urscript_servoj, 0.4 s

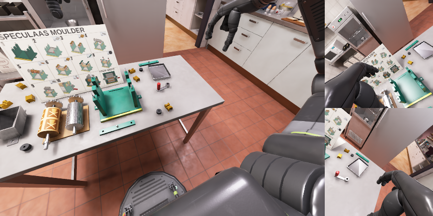R joints 130 77 -81 103 88 -92 27, 457 -409 1106, 4 0 -100, 100 -1 4, 79, tips 15 -1 124, 24 90 126, 6 95 125, -10 40 66, -21 39 59. L joints 141 18 -84 81 94 -98 64, 485 27 1211, 0 0 -100, -100 0 0, 96, tips 15 12 123, 21 -106 124, 4 -106 125, -13 -107 122, -28 -104 102. Torso joints 192. Base. Camera 139 -36 1266, 53 -29 -80, -40 -91 6
servoj([2.2698, 1.3361, -1.4189, 1.8045, 1.5361, -1.6022, 0.4705]) # right
rq_move(46) # right
set_thumb([0.015, -0.001, 0.124]) # right
set_index([0.024, 0.090, 0.126]) # right
set_middle([0.006, 0.095, 0.125]) # right
set_ring([-0.010, 0.040, 0.066]) # right
set_little([-0.021, 0.039, 0.059]) # right
servoj([2.4621, 0.3105, -1.4686, 1.4120, 1.6427, -1.7128, 1.1084]) # left
rq_move(0) # left
set_thumb([0.015, 0.012, 0.123]) # left
set_index([0.021, -0.106, 0.124]) # left
set_middle([0.004, -0.106, 0.125]) # left
set_ring([-0.013, -0.107, 0.122]) # left
set_little([-0.028, -0.104, 0.102]) # left
set_torso([0.192])
set_base([0.000, 0.000, 0.0000])

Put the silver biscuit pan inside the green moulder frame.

servoj([2.0922, 1.3256, -1.4937, 1.9084, 1.3350, -1.3042, 0.6392]) # right
rq_move(141) # right
set_thumb([0.015, 0.018, 0.124]) # right
set_index([0.024, 0.071, 0.126]) # right
set_middle([0.006, 0.075, 0.125]) # right
servoj([2.3735, 0.5654, -1.4931, 1.6630, 1.6012, -1.6227, 1.0522]) # left
set_base([0.000, 0.000, 0.0001])
